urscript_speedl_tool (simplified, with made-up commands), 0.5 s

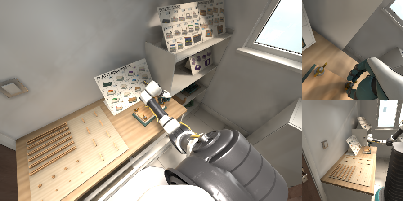R 84 630 586, -1 100 0, 77 1 63, 15, tips 12 32 124, 24 60 125, 8 64 126, -10 41 63, -21 39 57. Base. Head -40 46. Camera 707, 0 72 69, 100 0 0

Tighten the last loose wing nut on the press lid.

speedl(in_tool([0.000, 0.000, -0.001, -0.01, 0.01, 0.32]), a=5)
rq_move(254)
set_thumb([0.001, 0.004, 0.000])
set_index([0.000, -0.002, 0.000])
set_middle([-0.002, -0.001, 0.001])
set_ring([0.000, 0.000, -0.002])
set_little([0.000, 0.000, 0.000])
set_base([0.000, 0.000, 0.000])
set_head([0.00, 0.00])
